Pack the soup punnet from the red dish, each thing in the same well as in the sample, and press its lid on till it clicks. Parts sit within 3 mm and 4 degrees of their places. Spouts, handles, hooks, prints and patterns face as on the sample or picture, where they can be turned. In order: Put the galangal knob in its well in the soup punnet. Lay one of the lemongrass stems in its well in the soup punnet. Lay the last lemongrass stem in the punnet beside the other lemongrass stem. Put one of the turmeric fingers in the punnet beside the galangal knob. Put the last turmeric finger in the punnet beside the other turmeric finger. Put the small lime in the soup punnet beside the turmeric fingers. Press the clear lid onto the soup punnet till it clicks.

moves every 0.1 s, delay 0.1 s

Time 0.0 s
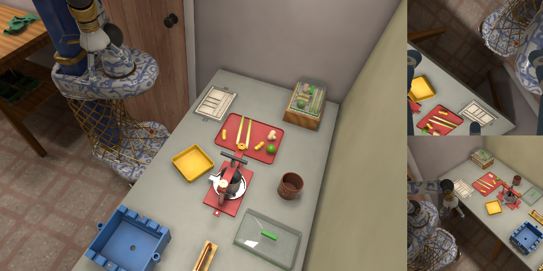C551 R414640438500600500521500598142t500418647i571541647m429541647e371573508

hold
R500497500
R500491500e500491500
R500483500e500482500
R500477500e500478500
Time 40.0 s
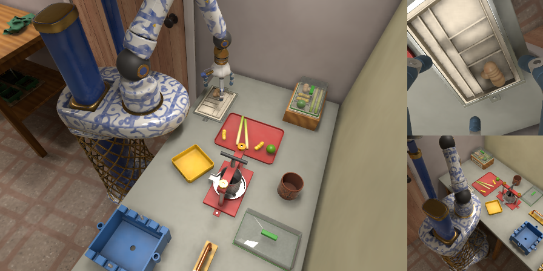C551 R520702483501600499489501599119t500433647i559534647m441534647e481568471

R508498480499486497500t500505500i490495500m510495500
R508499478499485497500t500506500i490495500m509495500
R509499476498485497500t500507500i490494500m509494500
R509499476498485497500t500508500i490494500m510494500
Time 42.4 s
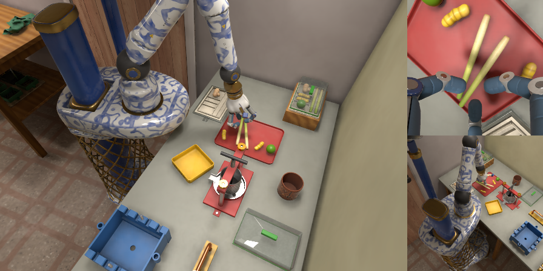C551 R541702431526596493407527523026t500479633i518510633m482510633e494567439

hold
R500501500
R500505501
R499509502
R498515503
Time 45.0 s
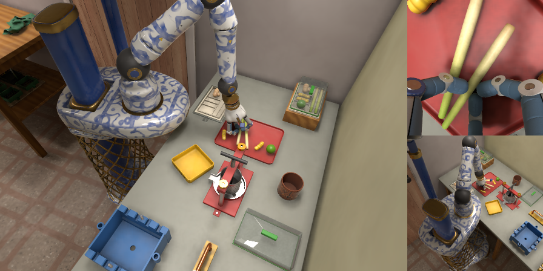C551 R540718433526596494407527523010t500482633i509506632m491506633e505579446

Ri496497500m504497500
Rt500503498i499499498m501498498
Rt500505497i497498496m503497496
hold
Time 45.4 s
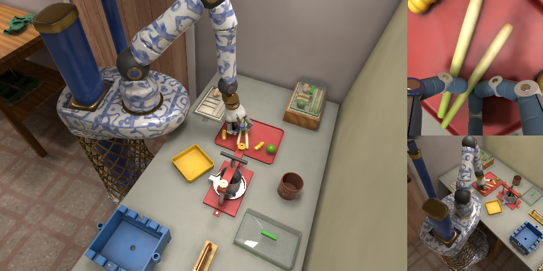C551 R540718433526596494407527523007t500481634i507504634m494504634e505579446

Rt500506498i496497497m504497497
hold
hold
hold
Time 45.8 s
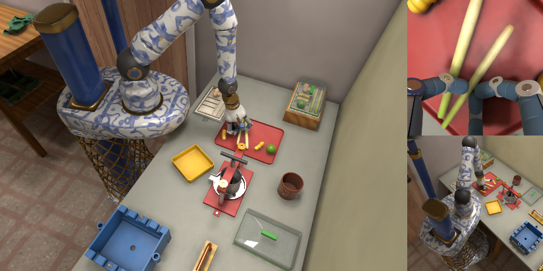C551 R540718433526596494407527523006t500483633i507504632m494504633e505579446

R500497500
R500492500
R500482500500501500500
R499472501501503500500
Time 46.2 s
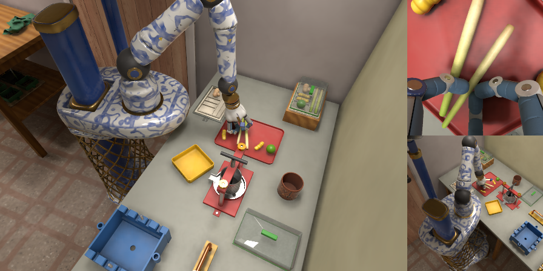C551 R540717433527596494407527523006t500483634i507504632m494504633e504578446

R498468504503510500500
R497469507505520500500
R496479511508531500500
R494488515510539500500
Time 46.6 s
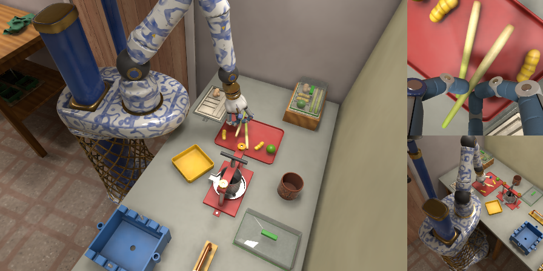C551 R539704434526596493412526539006t500483634i507504632m494504633e494568443

R493495519511544501500
R492499521511547501500
R491500521511547501500
R491500521510547501500e493501522
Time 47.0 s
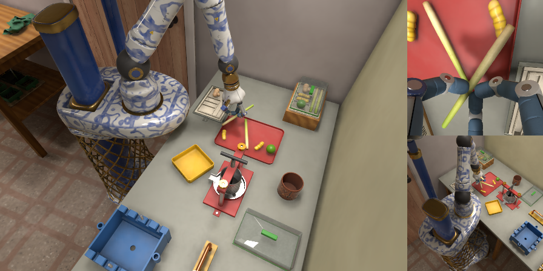C551 R536701442521598494454515588006t500483634i507504632m494504633e490565448

R492500521509547501500e492502526
R492500522509547501500e491503526
R491500521508547501500
R491500522508548501500
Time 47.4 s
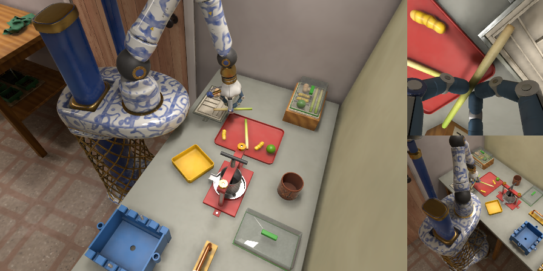C551 R532701452516599495523501597006t500483634i507504632m494504633e487566459

R491500522507548502500
R491500521506548502500
R492501521505548502500
R492503521505548502500e487511530
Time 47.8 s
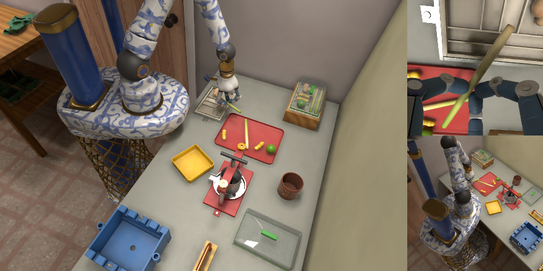C551 R528701461510599496582494557006t500483634i507504632m494504633e481569471

R492508520505547502500e489514530
R493512519504546501500e493517526
R494514515502540501500
R495514510502532501500
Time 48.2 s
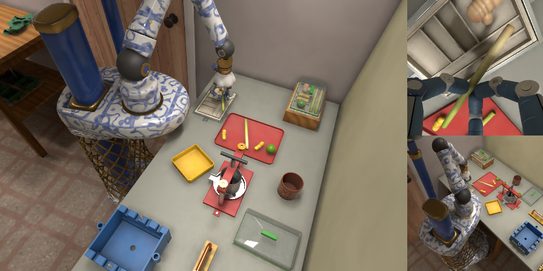C551 R524704470505600498599495489006t500483634i507504632m494504633e477575484

R497510506501520501500
R499505503501509500500
R499501501501503500500
hold
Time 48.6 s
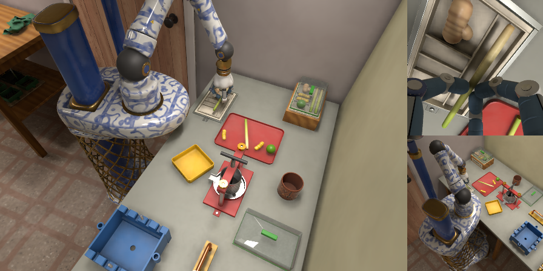C551 R523709474503600498590497457006t500483634i507504632m494504633e477579489

hold
hold
R501504500
R501508500
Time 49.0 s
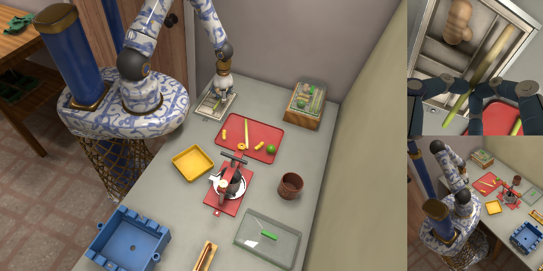C551 R523709474503600499590497456006t500483634i507504632m494504633e477579488

R501511501
R500513501
R500513500500501499500
R500512500
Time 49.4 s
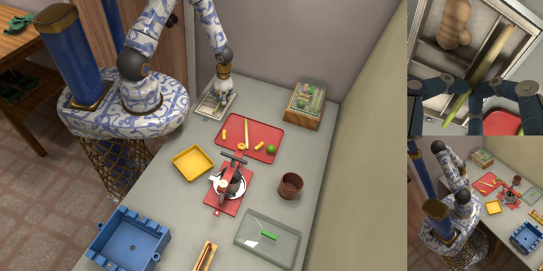C551 R523714474503600498590497456006t500483634i507504632m494504633e480582489

R500508500500500500500
R500504500
hold
R500500500
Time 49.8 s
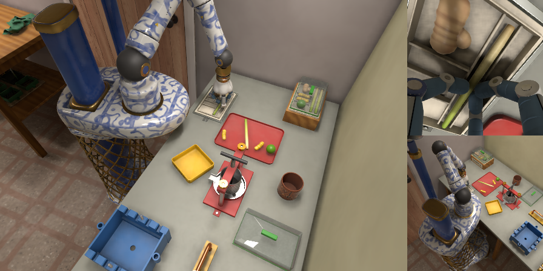C551 R523718474503600498590496456006t500483634i507504632m494504633e483585489

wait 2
Rt500504497i498498498m503498497
Rt500501498i503501499m497501499
Rt500498499i508504500m491504500
Ri510505500m490505500
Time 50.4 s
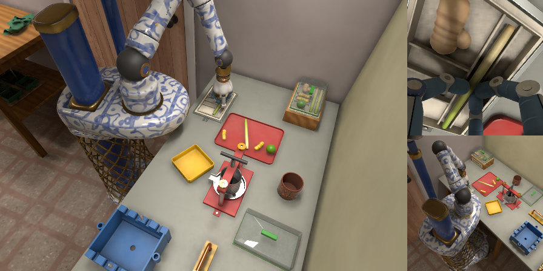C551 R523718474503600498590496456007t500483633i508505632m493505632e483585489

Rt500497500i509505501m491504501
Ri505503501
Rm498501500
hold
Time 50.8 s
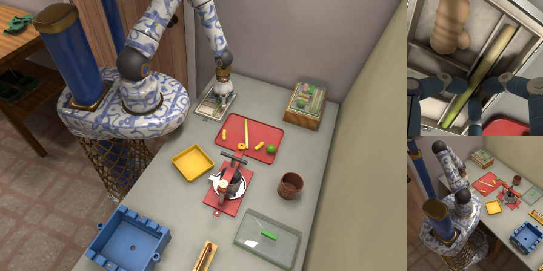C551 R523718474503600498590496456024t500480632i517510633m483510633e483585489

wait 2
R500497500
R500492500
R501483499e488491501
R503474495500499500500e484486499
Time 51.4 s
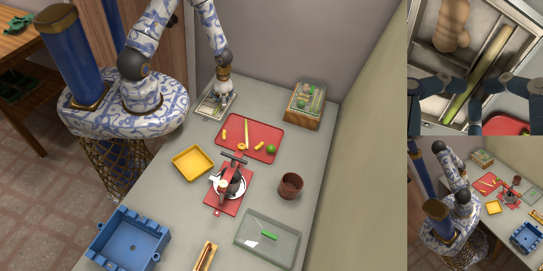C551 R523715474503600498590496456024t500480632i517510633m483510633e482584489

R508469486500495501500
R514471474500492501500
R523480458500489501500
R529490447500487502500
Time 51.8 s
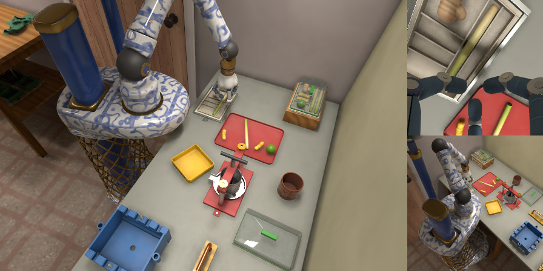C551 R528703466503600499593497464024t500480632i517510633m483510633e478577485

R533496441500485502500
R533500441500485501500e537510469
R528501448500487501500
R522501459500489501500
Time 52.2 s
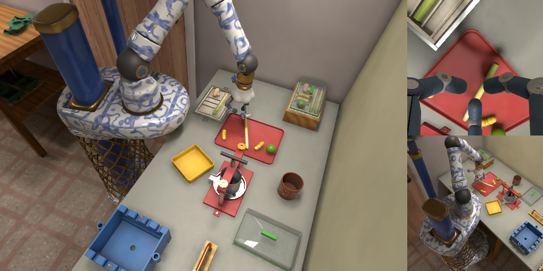C551 R542701441500600500599500485024t500480632i517510633m483510633e493578471

R514501474500492500500
R507501488
R503500496499499499500
hold
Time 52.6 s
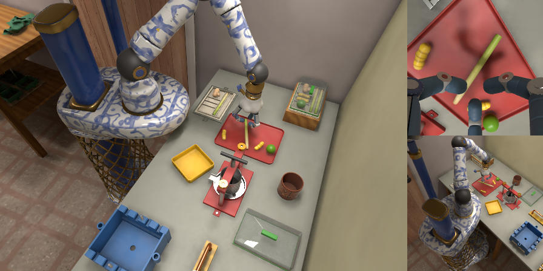C551 R547702431500600500600500495024t500480632i517510633m483510633e501581463

R499499500500500500500
hold
hold
R501505499t500499500i501500500m499501500
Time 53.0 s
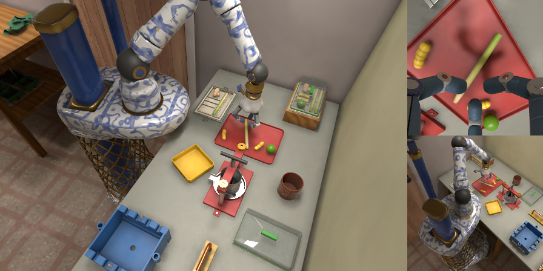C551 R547702431500600500600500495024t500480632i517510633m483510633e501580463

R502510498
R503516496
R503521495
R503522495500501500500
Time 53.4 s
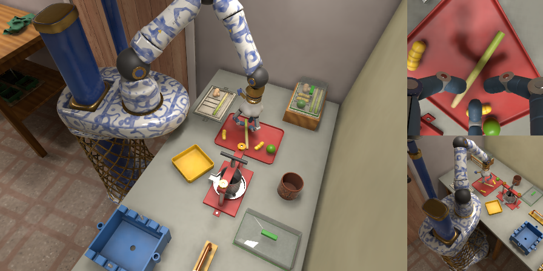C551 R548707430500600500600500495025t500479632i518510633m482510633e503583462

R502521497e512515498
R501518498e509513499
R501515499e507509498
R500510500e505506498
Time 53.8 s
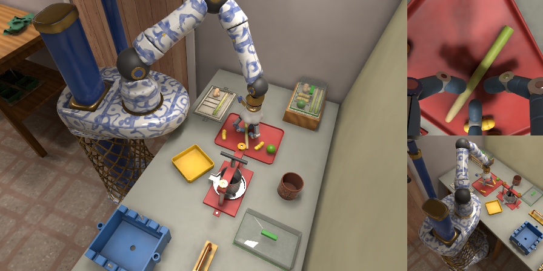C551 R549716429499600500600501494026t500479632i518510633m482510633e509590461

R500505500e502503499
R500502500e500501500
hold
hold
Rt500505500i495498500m504497500
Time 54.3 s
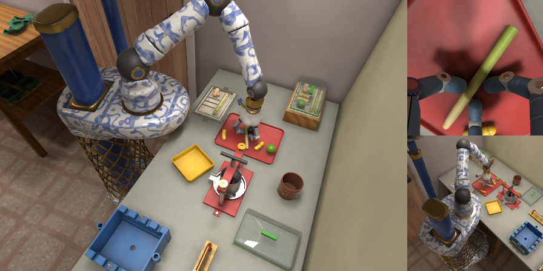C551 R549718428500600500600500494026t500479632i518510633m482510633e510592460

hold
Rt500505500i495498500m504497500
Rt500504500i495497500m505498500
Rt500499500i496497500m500500499
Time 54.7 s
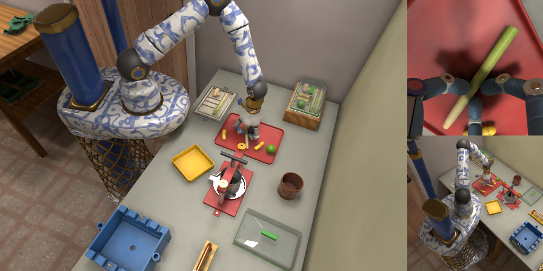C551 R549718428500600500600500494017t500484633i514508633m486508633e510592460

Ri495496500
Ri495496499m498500500
Rt500502499i498498498m503498499
Rt500505498i498498497m505497498
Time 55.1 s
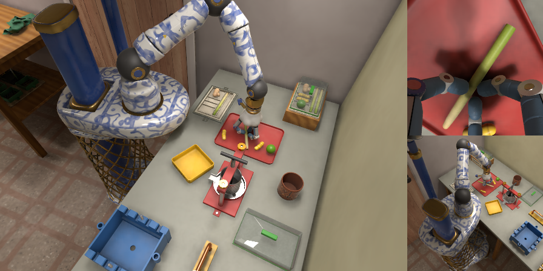C551 R549718428500600500600500494014t500482633i509506634m486508632e510591460

hold
hold
Ri499497498m501498499
hold
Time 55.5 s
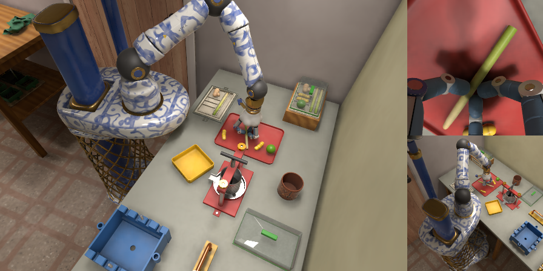C551 R549718428500600500600500494010t500484632i509507632m490507631e510592460

Ri500497499
hold
R500498500
R500495500
R499488500
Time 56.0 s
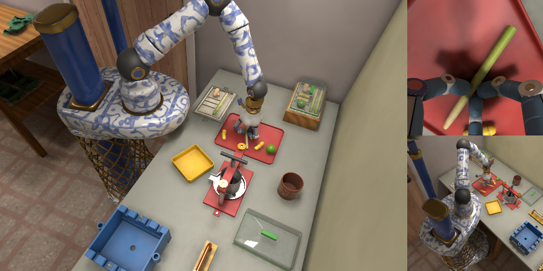C551 R549718428500600500600500494010t500484632i509506632m490507631e510591460

R499477501500499500500
R498470503500493500500
R497468507500485500500i501497499m500497499
R494473511500476500500
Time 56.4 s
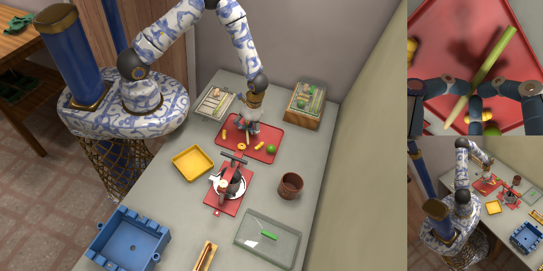C551 R549709429500600500600500498010t500484632i509506632m490507631e505585461

R491483517500466500500e484482502
R488493522500460501500
R487498525500457501500i498498498m502499499
R486500527500456501500
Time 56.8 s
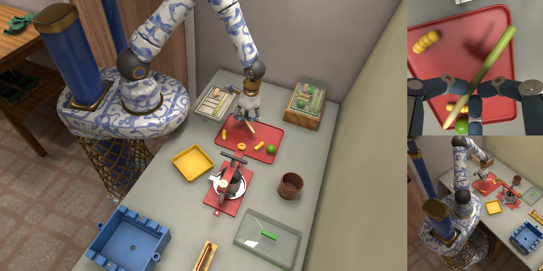C551 R546701435501600500593499537010t500484633i509506632m490506631e498577461

R485500527500456501500
R485500527501456500500e490491499
R486499526501456500500
R486499526500456500500
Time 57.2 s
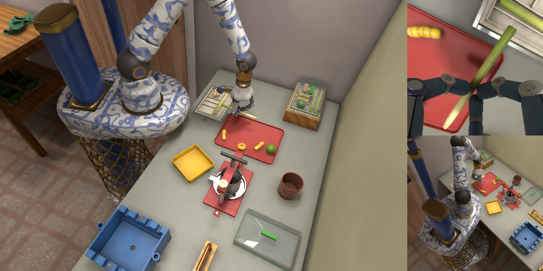C551 R538701448500600500543500590009t500484632i508506631m491507631e493572460

R485500527500456501500
R486501527500457501500i500497500m500498500
R486502527501457500500
R486504526501456500500
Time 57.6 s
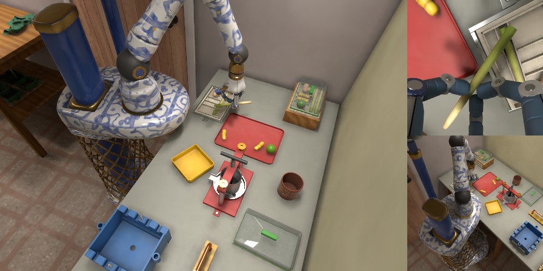C551 R532701460500600499478501597009t500484633i508506631m491507631e490569460

R486508524500456500500e500502505
R488511521500460500500
R491512517501467500500
R494510511501476501500
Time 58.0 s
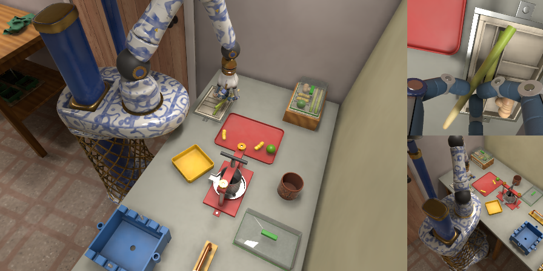C551 R526704470500600500423501564009t500484633i508506632m491506631e490569461

R497506506500487500500
R498503503500495500500
hold
hold
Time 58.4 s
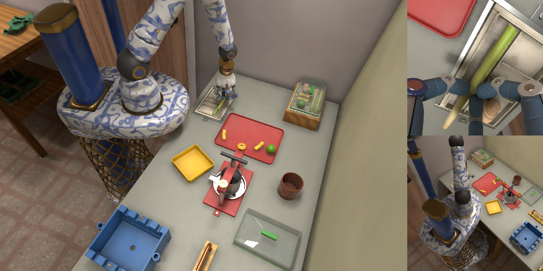C551 R524708474500600500410500544009t500484633i508506632m491506631e492571462

R500499499500500500500
hold
R501502499
R501506499
R501509498i501497499m499497499
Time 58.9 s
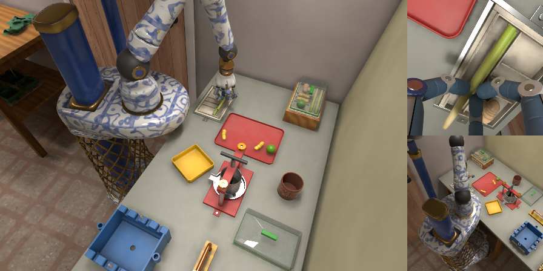C551 R524708473500600500410500544009t500484633i508506632m491506631e492571461

R500512498
R500514498
R501513498t500503498i499498499m500499500
R500510499
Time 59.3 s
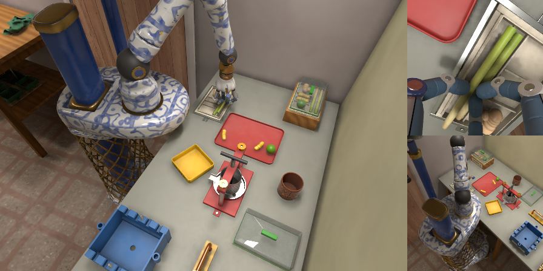C551 R525712473500600500410500544009t500484633i508506631m491506631e496575462

R500506500
hold
hold
R500500500
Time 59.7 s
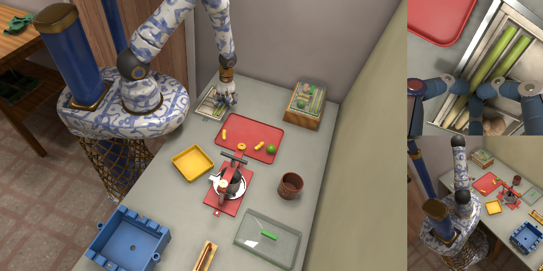C551 R525716472500600500410500544009t500484633i508506631m491506631e498577462

hold
hold
Rt500501499i500499499
Rt500500501i500499500m500499500
Rt500499500i501501500m499501500
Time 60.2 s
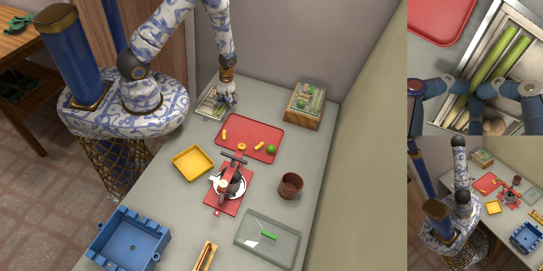C551 R525716472500600500410500544009t500484633i508506631m491506631e498577463

Rt500498500i502501500m498501500
Rt500497500i503502500m497502500
Rt500496500i507503501m495503501
Rm495502501
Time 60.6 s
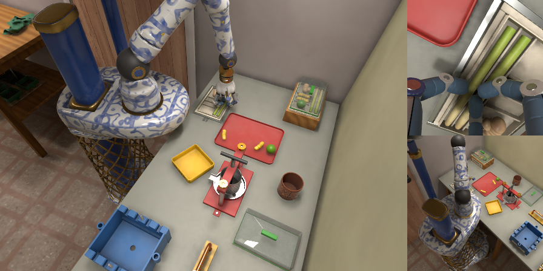C551 R525716472500600500410500544013t500482633i510507631m489507631e498577463

Rt500497500
Ri502501500m498501500
Rt500501500i501501500m499501500
Ri501500500m499501500
Rm499500501
Ri501500501
hold
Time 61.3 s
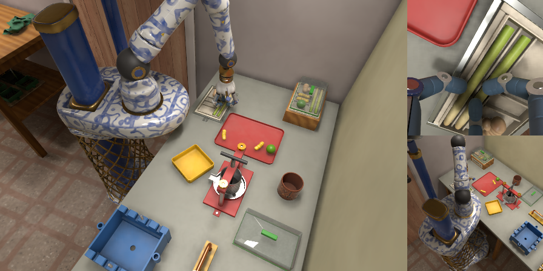C551 R525716472500600500410500544023t500480633i516510633m484510633e498577463

hold
R500497500
R500493500
R499484499500501500500
R499475497500503500500
R499472491500511500500
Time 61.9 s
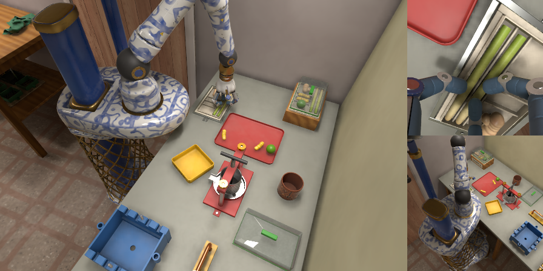C551 R525714472500600500410500544023t500480633i516510633m484509633e496575462

R499473483500520501500e480482493
R498481474500530502500e486487492
R497490467499537502500
R498496461499541502500
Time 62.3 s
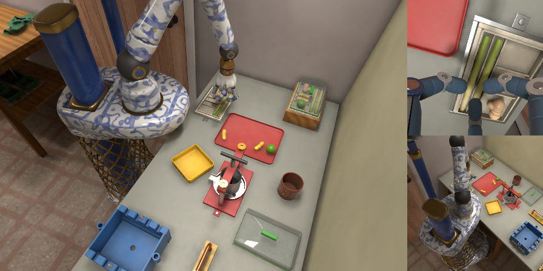C551 R524702465499600501427499568023t500480633i516510633m484509633e488567458

R497499458499542502500
R497500457498543502500
R497501458498542502500
R497503459498541502500e508504494
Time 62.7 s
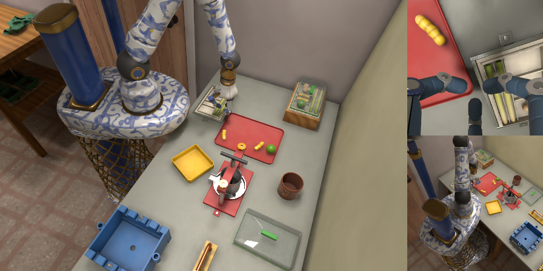C551 R523701448497600501481499598023t500480633i516510633m484509633e489566452

R496504461497541502500e510506496
R497504468497536502500e510506496
R498504475498529501500e509506496
R499503484498519501500e506505499
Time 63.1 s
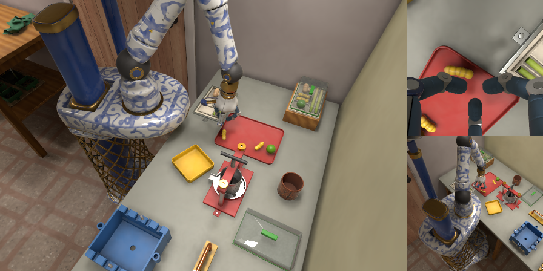C551 R522702431494600501540502592023t500480633i516510633m484509633e493567448

R499501492499509501500e503503500
R500501497499503500500
hold
R500500500500500500500
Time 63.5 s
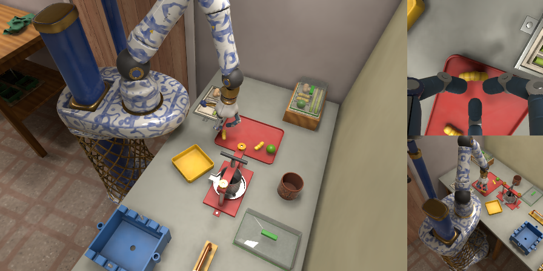C551 R521703427493600501557503582023t500480633i516510633m484509633e495569448

hold
R500500500t500498500i503501500m498501500
R500504500t500495500i505503500m495503500
R500508500t500495500
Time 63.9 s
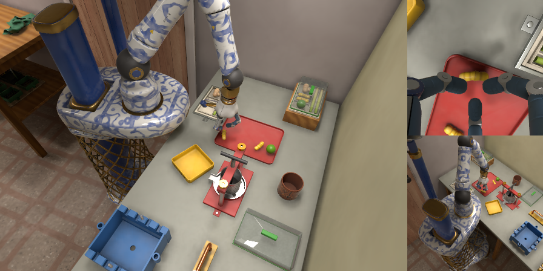C551 R521704427493600501557503582023t500480633i517510633m483510633e495569448

R500513499
R500517499500499500500
R500519498
R500518499
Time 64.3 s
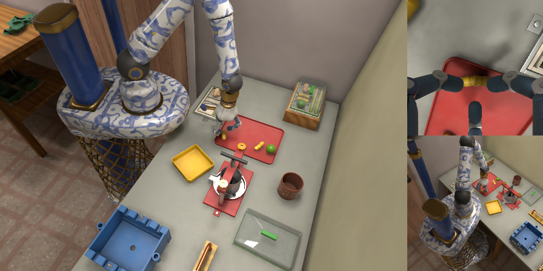C551 R521708426493600500557504582033t500475633i521512633m479512633e499572446

R500515500
R500512500
R500508500
R500505500
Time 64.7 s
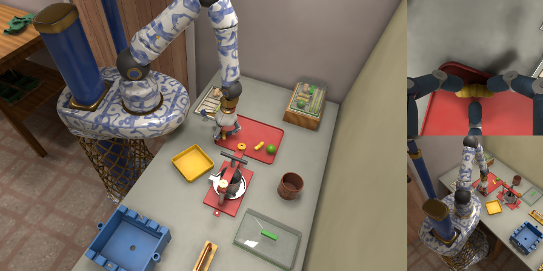C551 R521716426493600500556504583034t500475633i521513633m479512633e504577443

hold
hold
hold
R500500500t500506500i495497500m504497500
hold
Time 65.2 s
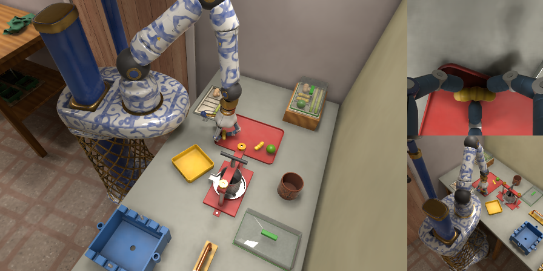C551 R522717426493600500556504583034t500475633i521513633m479512633e505578443

Rm505497500
Rt500504500i495497500m505498500
Rt500503500i495497500m505498500
Rt500499499i499499499m501500499
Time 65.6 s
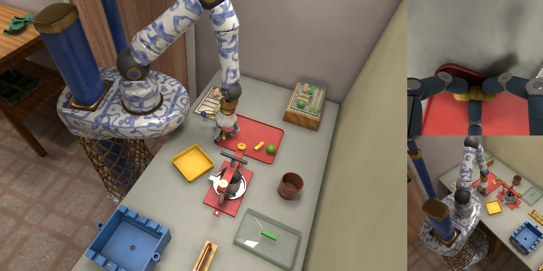C551 R522717426493600500556504583022t500481633i516509633m483510633e505578443

Rt500500498i497499497m504498497
Ri497499497m505497496
Rt500501499i497500498m504497497
hold
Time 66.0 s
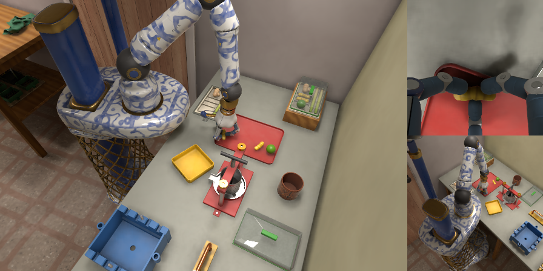C551 R522717426493600500556504583021t500481632i515508632m484509633e505578443

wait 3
Ri497501499
hold
hold
Rm504496497
hold
hold
R500497500
